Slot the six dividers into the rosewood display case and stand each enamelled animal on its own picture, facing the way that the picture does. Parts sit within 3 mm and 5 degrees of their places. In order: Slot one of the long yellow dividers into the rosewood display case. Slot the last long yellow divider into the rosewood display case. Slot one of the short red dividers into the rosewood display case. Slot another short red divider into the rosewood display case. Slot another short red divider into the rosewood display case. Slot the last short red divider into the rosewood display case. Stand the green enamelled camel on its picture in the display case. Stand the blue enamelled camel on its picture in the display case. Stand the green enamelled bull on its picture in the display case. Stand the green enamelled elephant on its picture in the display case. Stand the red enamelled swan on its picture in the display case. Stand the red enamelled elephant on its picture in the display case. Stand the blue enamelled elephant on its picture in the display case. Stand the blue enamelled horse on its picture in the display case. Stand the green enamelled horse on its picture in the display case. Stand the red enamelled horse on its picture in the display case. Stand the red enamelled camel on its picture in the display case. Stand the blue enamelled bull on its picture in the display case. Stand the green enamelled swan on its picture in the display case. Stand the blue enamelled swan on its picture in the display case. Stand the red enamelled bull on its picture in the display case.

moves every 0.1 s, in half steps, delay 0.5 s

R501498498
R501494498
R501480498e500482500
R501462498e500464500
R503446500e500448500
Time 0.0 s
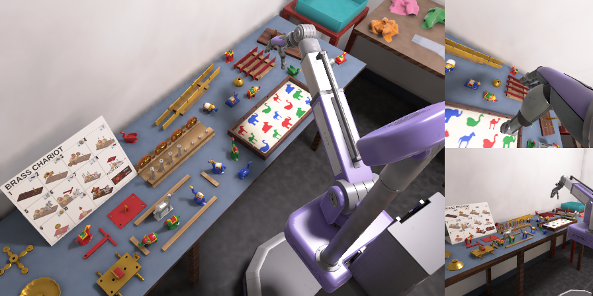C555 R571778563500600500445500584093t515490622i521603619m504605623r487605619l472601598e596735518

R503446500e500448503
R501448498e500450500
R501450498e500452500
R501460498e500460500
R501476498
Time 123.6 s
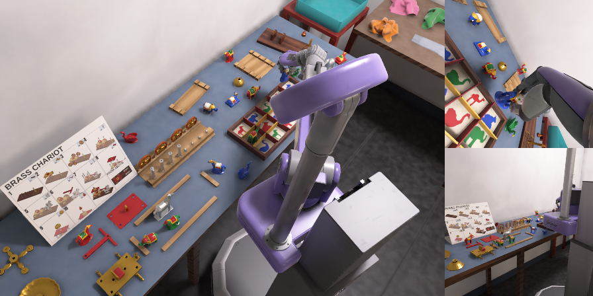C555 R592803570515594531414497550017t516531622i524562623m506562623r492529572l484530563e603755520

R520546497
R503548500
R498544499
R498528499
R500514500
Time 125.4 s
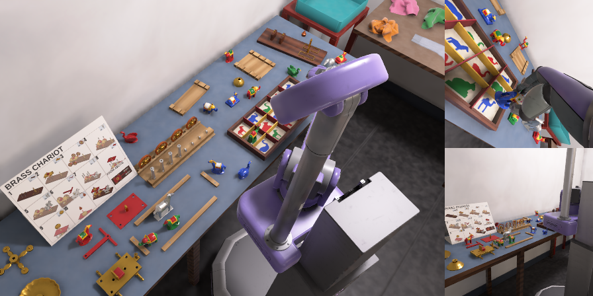C555 R624818563521593530423497563017t516531622i524562623m506562623r492529572l484530563e627769511

R498518499
R500508500
hold
hold
Rt501514495i499494498m500492497r500500499l500500501
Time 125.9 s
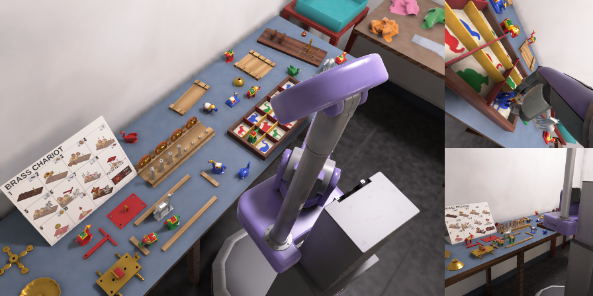C555 R624835563521593531423497564017t516531622i524562623m506562623r492529572l484530563e627782510

Rt500505499i500498500m500497499
Rt500499500i500501500m500501500r499500500l501500500
Rr499500500l501500500
Rt500499500m500501500r501500500
R501500498i500501500r501500500
Rt500497500i500505500m500503500
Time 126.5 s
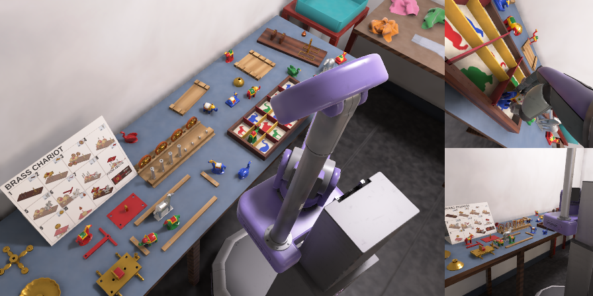C555 R624836563521593531423497564017t516530622i524563623m507563623r492529572l484529563e627783510

Rt500496499i500506499m500506499r499500501l499501502
Rt500497500i500504500r499501503l499500502
Rm500502499l499502505
Rr500501503
R498490499l500501503
R498476499r500501502l500501502
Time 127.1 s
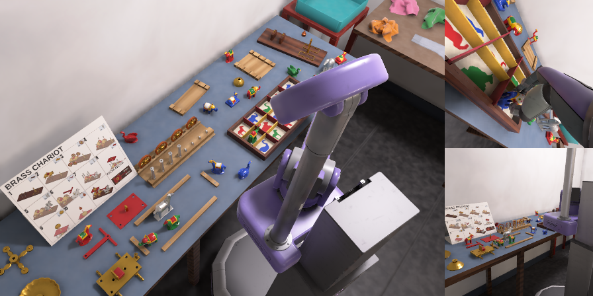C555 R625836563521593531423497564024t515527622i524567623m507566624r493529573l484529563e628783510

R498456499l500501502
R500438500
R500422500l500501502
R502406501500502500500
R504406518498520503500
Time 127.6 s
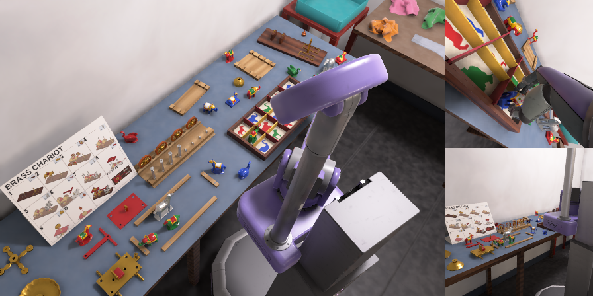C555 R624835563521593531423497564030t515525622i524570623m507570622r492531577l483531568e627782510

R513418547491552509500
R521444570487580515500
R526470583489594519500
R528490587492600521500
R530498588495602521500
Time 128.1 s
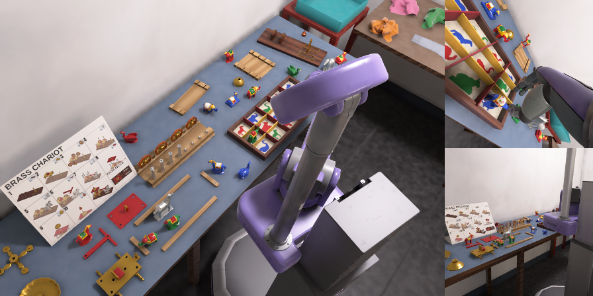C555 R625817563522593530424497565030t515525622i524570623m507570622r492532579l482532570e627765510

R530498588499600522500
R529498583504596522500
R527502572506588519500
R522508561507576515500
R515520543506554509500
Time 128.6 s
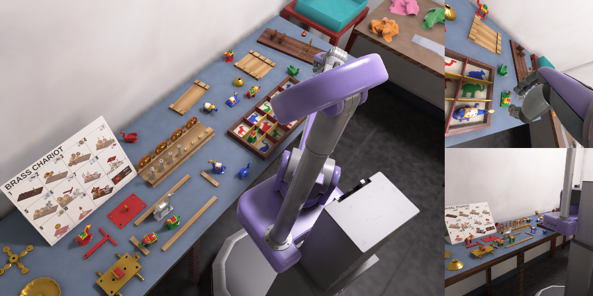C555 R630808581519598504488498599030t515525622i524570623m507570622r492532579l482532570e620757530

R506536522505528504500
R502540507
R501528498
R500510497500500500500
hold
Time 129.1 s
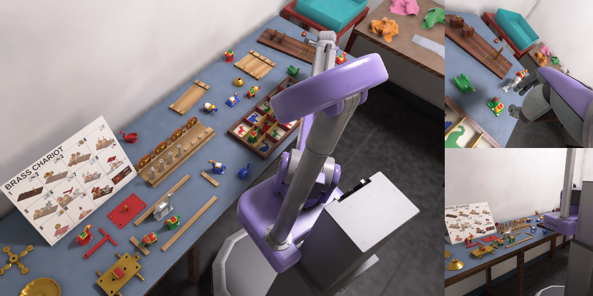C555 R637808599501600498559501581030t515525622i524570623m507570622r492532579l482532570e617758552

hold
hold
R500510500500504500500t500498500i500502500m500503501
R502526501500508500500
R503548502500510500500
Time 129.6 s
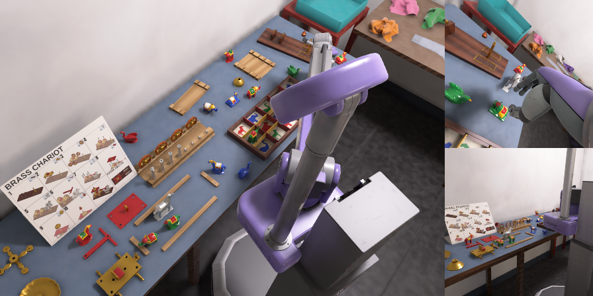C555 R637815601500600500565500576030t515525622i524570623m507570622r492532579l482532570e616763553

R502564501500510500500
R500574500
R500574500
R500564500
R501550498
R500532497
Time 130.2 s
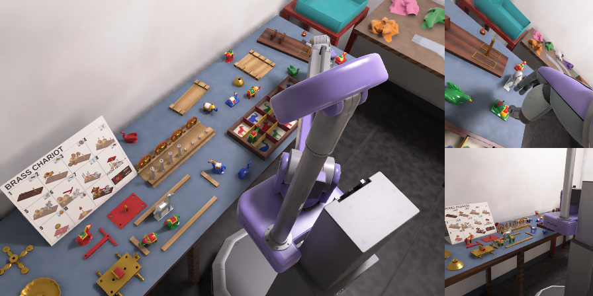C555 R637822601500600500569500572034t515523622i524572623m507572623r492532579l482532570e615771555

R500514497
hold
hold
hold
R500502500t500504500i500494500m500495500
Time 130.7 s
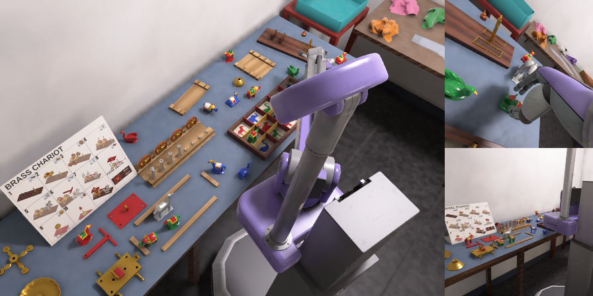C555 R637838602500600500570500571034t515523622i524572623m507572623r492532579l482532570e615783555

R500506500t500506500i500492500m500494500
Ri500492500m500494500
Rt500505500i500492499m500494500
Rt500504500i500494499m500494500
Rt500504500i500494499m500494500
Rt499500500i499500500m500493500
